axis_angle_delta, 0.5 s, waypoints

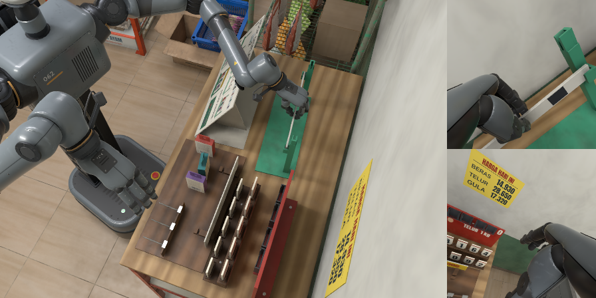R 586 -186 524, 0 0 -100, 100 0 0, 96, tips 17 -13 122, 29 106 123, 6 107 125, -18 107 121. L 689 399 177, 11 5 -99, -94 -31 -12, 0, tips 17 -37 123, 24 -55 125, 6 -54 124, -14 -43 57. Camera 971 -327 1323, -30 37 -88, 79 61 -2

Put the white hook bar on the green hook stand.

right position: 0.0 0.0 0.0
left position: 0.0 -0.1 -0.1; rotation: -0.19 0.96 -0.20 0.1; gripper: 1.7; thumb: 0.0 0.9 0.0; index: 0.1 -0.9 0.0; middle: 0.0 -0.9 0.0; ring: 0.0 0.1 0.3
